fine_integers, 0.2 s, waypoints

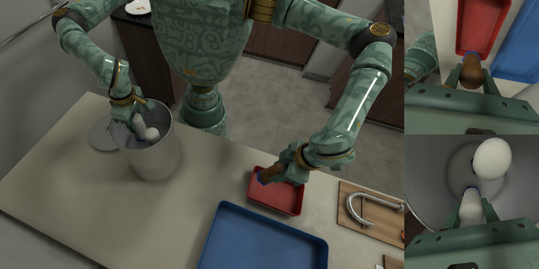R 496 -31 225, 0 0 -100, 98 17 0, 45. L 464 440 181, 0 -27 -96, 100 0 0, 45. Base. Camera 767 314 773, -49 -20 -85, -38 92 0
49638,-3063,22468,-20195,-24056,3,4476,46389,44002,18130,20765,20706,-2813,4476,0,0,0

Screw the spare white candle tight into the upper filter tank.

49687,-3048,22220,-20507,-23788,10,5476,46433,44018,18184,20892,20594,-2773,3486,27,8,1
